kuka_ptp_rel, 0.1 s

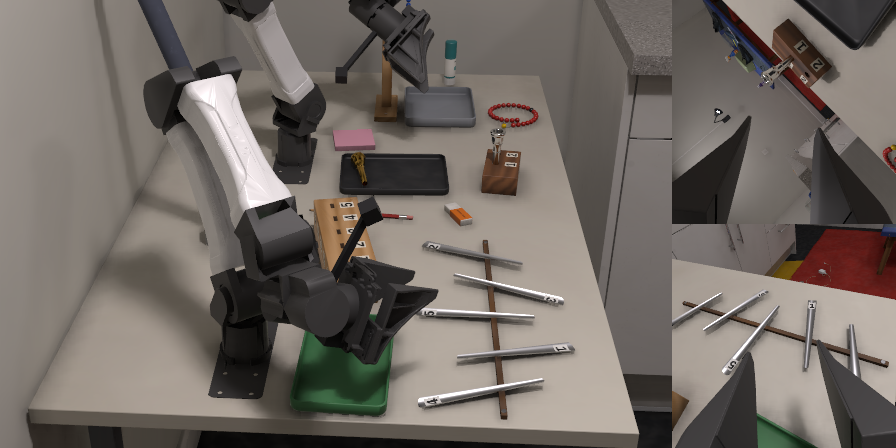R joints -54 -35 162 33 24 106, 286 -315 126, 82 43 -39, 50 -86 9, 55. L joints -45 -27 135 48 30 -19, 288 329 146, 75 -48 -46, 11 78 -62, 55. Camera 269 -1410 815, -7 87 -48, 100 7 -1

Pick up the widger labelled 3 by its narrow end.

R: PTP_REL {A1 2.74, A2 0.15, A3 -0.97, A4 -0.28, A5 2.15, A6 -1.49}
L: PTP_REL {A1 2.09, A2 0.46, A3 -1.05, A4 0.91, A5 0.74, A6 0.34}
